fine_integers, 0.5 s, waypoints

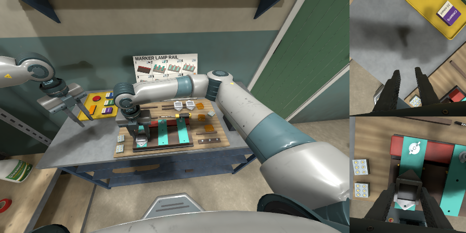R 456 123 69, 1 0 -100, 0 -100 0, 54. L 517 368 148, 0 0 -100, 78 -62 0, 33. Base. Camera 133 -6 574, 65 -7 -76, -11 -99 0
45553,12262,6905,-31395,-23,-132,5376,51730,36830,14805,-28271,-13695,26,3296,0,0,0

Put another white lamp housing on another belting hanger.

45548,12267,8241,-31394,-25,15,7076,51735,36833,14798,-28269,-13695,25,3296,-2,2,-2
